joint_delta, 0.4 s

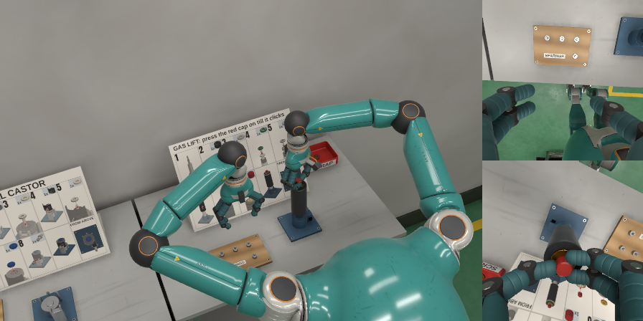R joints 141 46 -89 91 -63 88 138, 483 -10 194, -1 0 -100, -43 90 0, 8, tips 0 -14 129, 12 11 130, -12 11 130. L joints 128 84 -63 120 -58 105 -18, 385 215 250, 0 0 -100, 0 -100 0, 64, tips 0 41 141, 12 -40 142, -12 -40 142. Torso joints 373. Base. Camera -588 490 1404, 70 -21 -68, -36 -93 -8

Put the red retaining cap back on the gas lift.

R500500500499500501499507t500496500i500504500m500504500 L500500500500500500500501t500500499i500500500m500500500
